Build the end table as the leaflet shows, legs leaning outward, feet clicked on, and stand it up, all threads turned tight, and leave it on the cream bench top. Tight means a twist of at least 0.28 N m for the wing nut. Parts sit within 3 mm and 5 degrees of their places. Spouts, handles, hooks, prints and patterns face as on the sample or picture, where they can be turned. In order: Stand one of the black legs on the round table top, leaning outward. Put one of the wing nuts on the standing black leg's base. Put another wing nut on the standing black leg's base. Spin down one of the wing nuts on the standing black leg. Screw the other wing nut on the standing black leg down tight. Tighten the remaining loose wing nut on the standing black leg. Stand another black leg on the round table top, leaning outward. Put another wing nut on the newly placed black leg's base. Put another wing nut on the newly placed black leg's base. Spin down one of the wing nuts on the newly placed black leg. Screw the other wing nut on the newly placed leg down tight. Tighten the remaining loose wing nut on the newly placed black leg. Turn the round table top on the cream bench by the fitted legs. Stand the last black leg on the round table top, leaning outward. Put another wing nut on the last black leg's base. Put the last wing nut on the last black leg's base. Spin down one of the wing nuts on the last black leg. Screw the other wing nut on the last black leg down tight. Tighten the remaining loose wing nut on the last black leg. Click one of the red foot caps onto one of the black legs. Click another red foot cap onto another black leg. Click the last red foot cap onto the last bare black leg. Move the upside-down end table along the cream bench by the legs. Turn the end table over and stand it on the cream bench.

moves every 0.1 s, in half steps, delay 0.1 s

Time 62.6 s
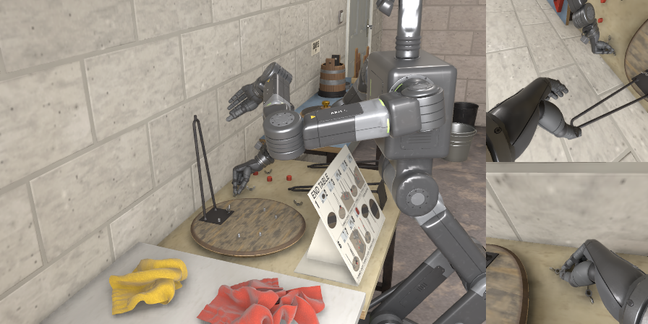C522 R485701681469580449415501553000t515537625i517552626m507544568r490541561l478540555e592633705 L486612630418557502486484402081t515502624i521405625m504406625r488405622l472404607e520596531

Rt500499499i499505500
Rt500495499i498510499m500500501r500500501l500500501
Rt500494499i498514499m500500503r500500502l500499502
Rt500496500i499508499m500500504r500500503l501498503
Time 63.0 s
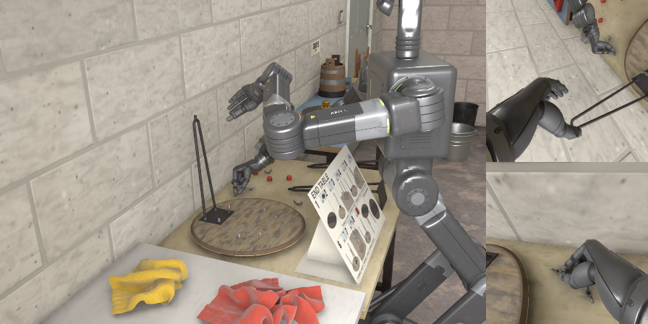C522 R485701681469580449415501553002t515533624i516557626m507544569r490541561l478540555e592633705 L486612630418557502486484402081t515502624i521405625m504406625r488405622l472404607e520596531

Rt500500501i500502500m500499503l501499503
Rt500501500m500500502r500500502
Rr500500502l500500502
R501496498502500499500m500500501l500500501
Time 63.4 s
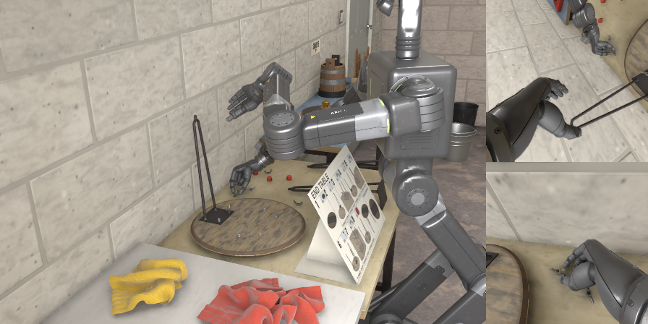C522 R485701681469580449415501553006t515532624i516562625m507544573r490540565l479539559e592633705 L486612630418557502486484402081t515502624i521405625m504406625r488405622l472404607e520596531

R501496496509500495500r500500501
R500494494520500490500
R500494494528500488500
R498492494531500485500
